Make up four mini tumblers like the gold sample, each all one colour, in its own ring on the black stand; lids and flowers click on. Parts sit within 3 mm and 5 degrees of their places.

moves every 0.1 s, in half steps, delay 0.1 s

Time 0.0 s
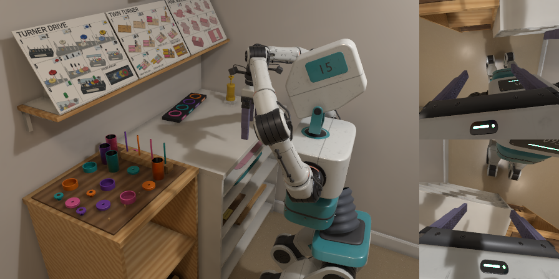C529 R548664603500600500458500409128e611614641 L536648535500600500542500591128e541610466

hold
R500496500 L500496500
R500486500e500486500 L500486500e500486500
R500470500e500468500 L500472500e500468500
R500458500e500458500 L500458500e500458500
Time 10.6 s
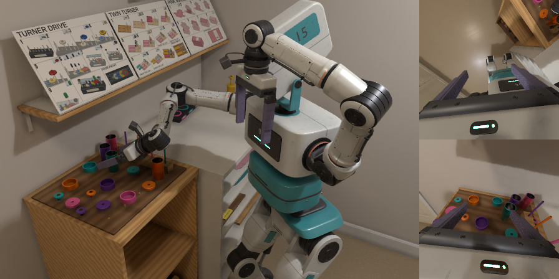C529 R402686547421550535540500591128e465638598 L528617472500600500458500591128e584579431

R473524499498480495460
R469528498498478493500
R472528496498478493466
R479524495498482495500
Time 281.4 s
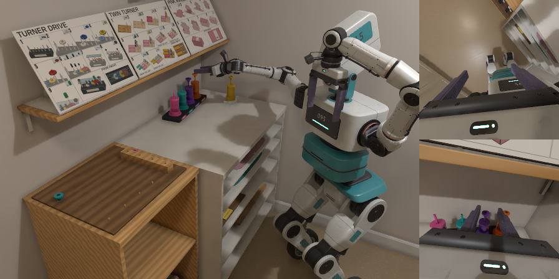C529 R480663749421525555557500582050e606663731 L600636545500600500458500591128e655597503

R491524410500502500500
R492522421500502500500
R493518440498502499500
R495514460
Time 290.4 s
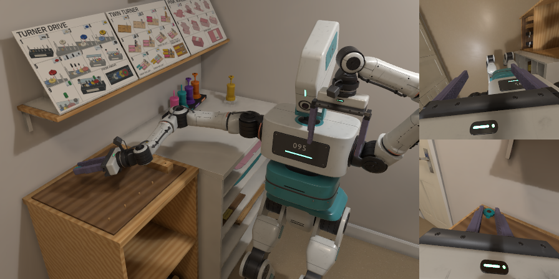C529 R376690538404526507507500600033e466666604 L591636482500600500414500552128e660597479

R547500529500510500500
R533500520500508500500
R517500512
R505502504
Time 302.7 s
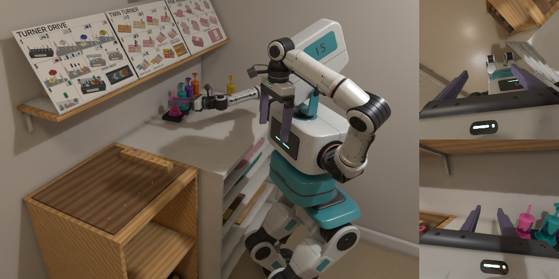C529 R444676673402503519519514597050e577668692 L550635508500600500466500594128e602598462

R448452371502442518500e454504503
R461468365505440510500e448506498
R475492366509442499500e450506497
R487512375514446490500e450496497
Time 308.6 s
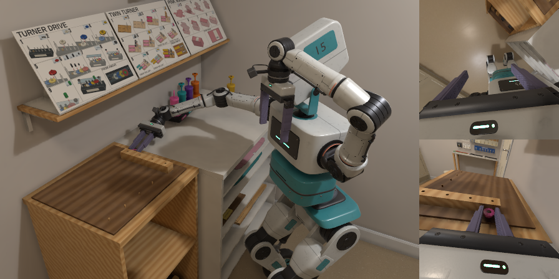C529 R411713607454534418413500549033e514670668 L550636508500600500466500594128e602597462

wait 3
R506486508
R512472515
R522462510
R532456501
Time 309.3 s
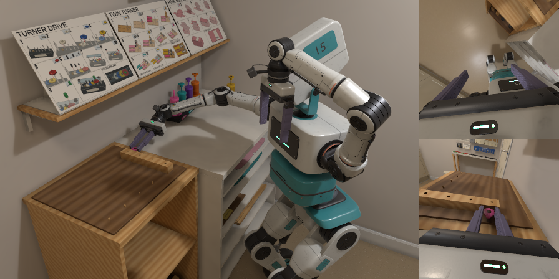C529 R412709609453534419413499550033e518667671 L550636508500600500466500594128e602597462

R540448495
R546442497501502498500
R553440512501508498500
R558442533501514498500
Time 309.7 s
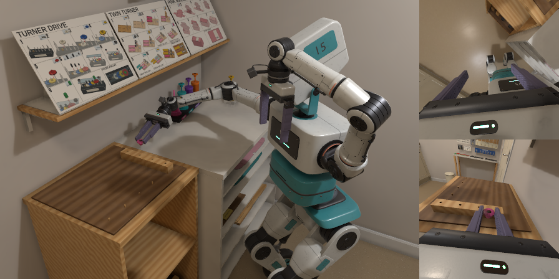C529 R422697608452535420414500551033e529663680 L550636508500600500466500594128e602597462

R561442549501522498500
R560442557501526498500
R559440561501528498500e598518530
R558440565503528499500e589520523
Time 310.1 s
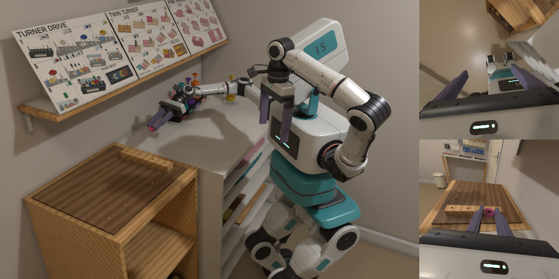C529 R435684620438536430425500566033e551665690 L550636508500600500466500594128e602598462

R553442567501532498500
R548444570501534498500
R537452570501536498500
R528462571498536499500
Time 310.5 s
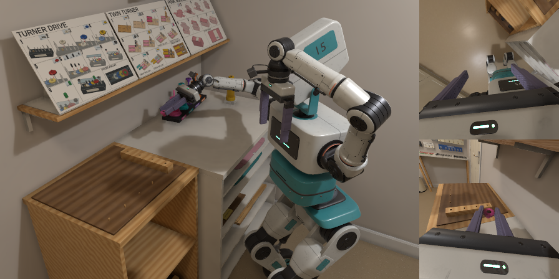C529 R446671635423537449444499583033e569667692 L550636508500600500466500594128e602598462

R520470571497536501500e547500500
R517476572499536502500e541502498
R517478572499536502500
R516478574499536504500
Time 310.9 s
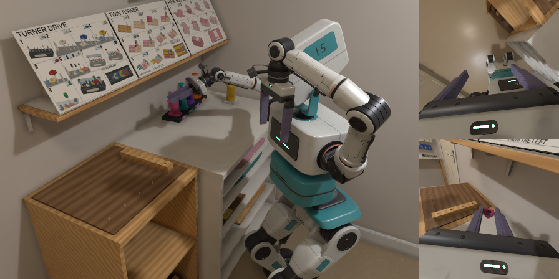C529 R451665651411536472470500595033e579666692 L550635508500600500466500594128e602598462

R516480574499538502500
R518480576499538502500
R514486581499538502500
R505494587500536500500e503502499
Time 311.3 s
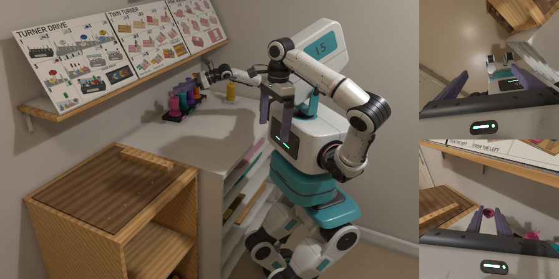C529 R455660668406535498498500600033e585664691 L550636508500600500466500594128e602598462

R497504594500536500500
R490512600500538500500
R486518607500538500500
R483522609500536500500
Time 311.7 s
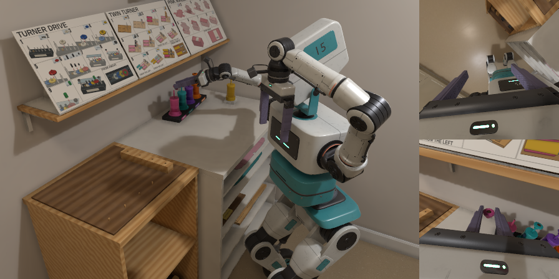C529 R453661690409534524526500597033e582664692 L550636508500600500466500594128e602598462

R482524600502532501500
R484524588502528501500e471504503 Le501500498
R486522565500520500500
R488520540500512500500
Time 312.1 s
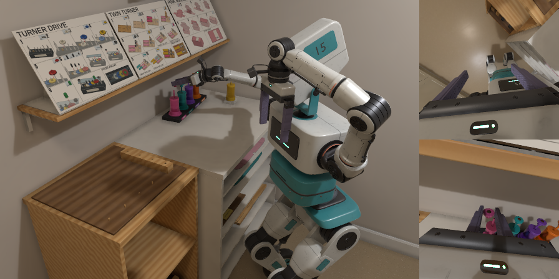C529 R450666709416534543545500589033e578664692 L550636508500600500466500594128e602598462

R492514523
R494510511500502500500
hold
hold
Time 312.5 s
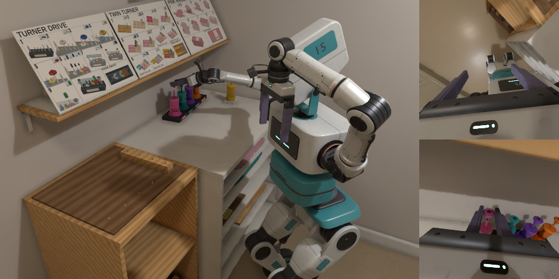C529 R448670715419534547550500586033e575664692 L550636508500600500466500594128e602598462

hold
R498510499
R497518501
R499518502
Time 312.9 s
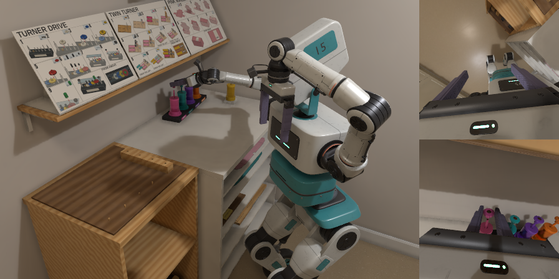C529 R448671715419534547550500586033e575664692 L550636508500600500466500594128e602598462

R499514502
R500510500
R500510500
R500512500
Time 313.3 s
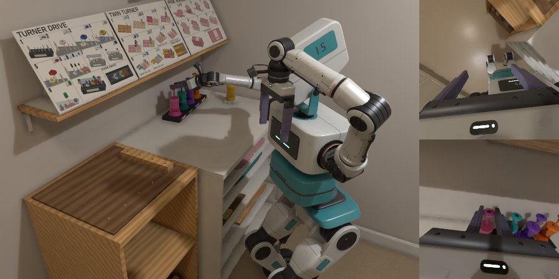C529 R447674716419534547550500586033e576664692 L550636508500600500466500594128e602598462

R500510500
R500506500
hold
hold
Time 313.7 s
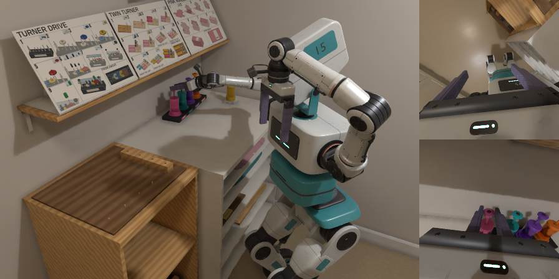C529 R447676716419534547550500586033e576664692 L550636508500600500466500594128e602598462

hold
R500508500
R500518500
R500520500
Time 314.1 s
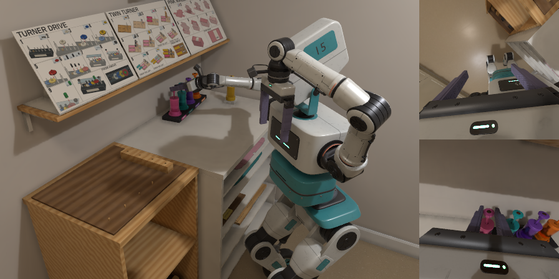C529 R447677716419533547550500586033e576664692 L550636508500600500466500594128e602598462

R500526500
hold
R499524502498502495500
R499518504
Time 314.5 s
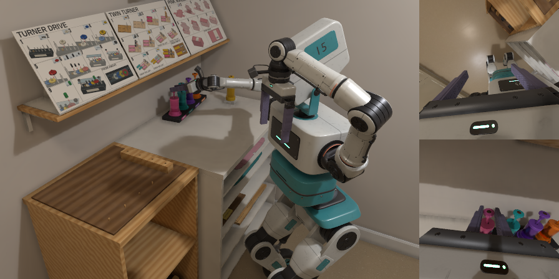C529 R448677715418532548550500586033e577665692 L550636507500600500466500594128e602598462

R499512504
R499506504
R499500502
hold
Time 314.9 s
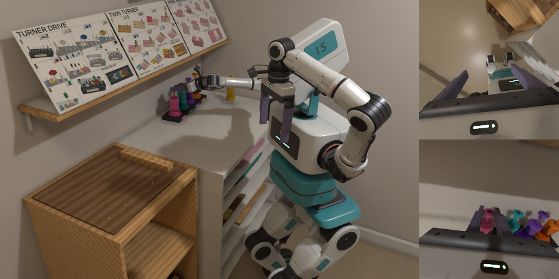C529 R448677716419534548551500586033e576664692 L550636508500600500466500594128e602598462

hold
hold
R500500500500500500517
hold
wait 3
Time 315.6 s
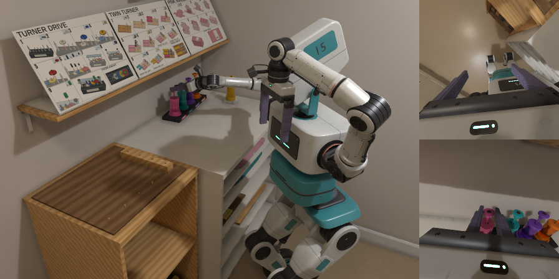C529 R447677716419534548551500586038e576664692 L550636508500600500466500594128e602598462

hold
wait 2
R506484496
R514468490
R524464485
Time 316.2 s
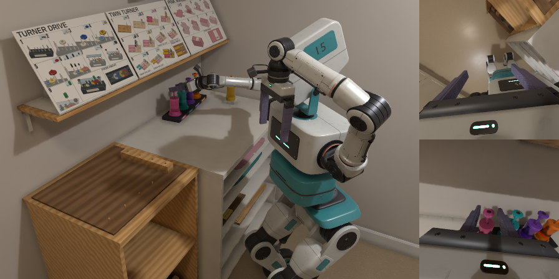C529 R448674715419534548551500586050e577664692 L550636508500600500466500594128e602598462

R533466480
R548472466e535508496
R561476454
R564482450
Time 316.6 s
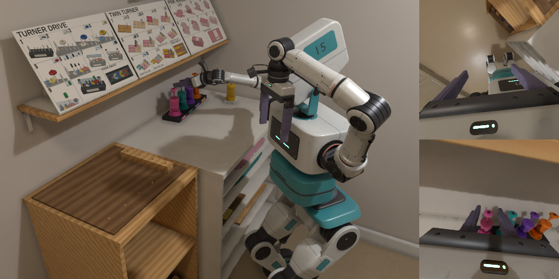C529 R457667709419534548551500586050e584665691 L550636508500600500466500594128e602598462

R561488454
R549492464
R532496475
R518496485
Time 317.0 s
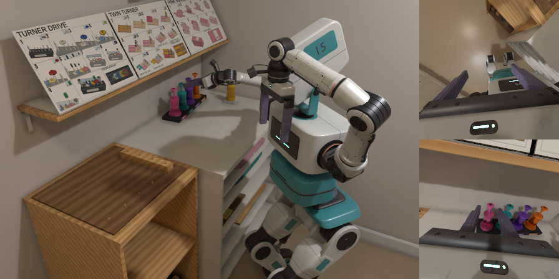C529 R470665700419534548551500586050e593665689 L550636508500600500466500594128e602598462

R512498491
hold
hold
hold
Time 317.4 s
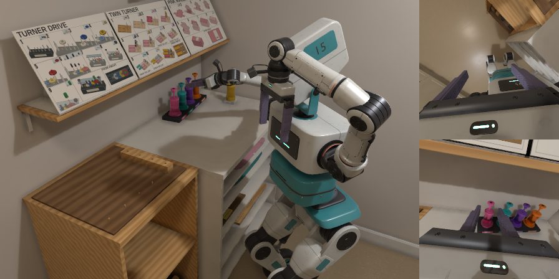C529 R472664698419534548551500586050e594665689 L550636508500600500466500594128e602598462

hold
hold
hold
hold
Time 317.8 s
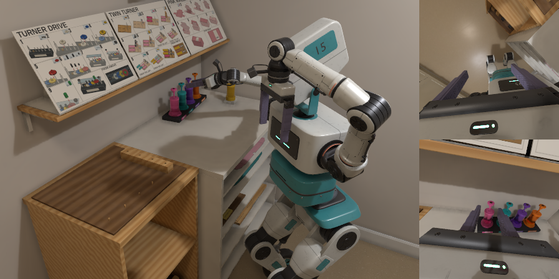C529 R472664698419534548551500586050e594665689 L550636508500600500466500594128e602598462

hold
hold
hold
hold
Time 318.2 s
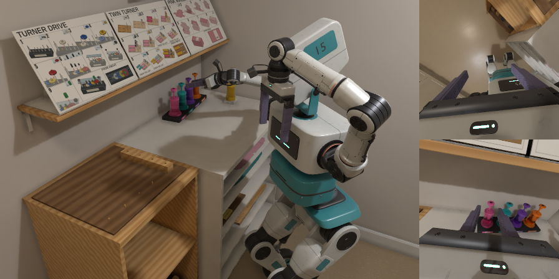C529 R472664698419534548551500586050e594665689 L550636508500600500466500594128e602598462

done
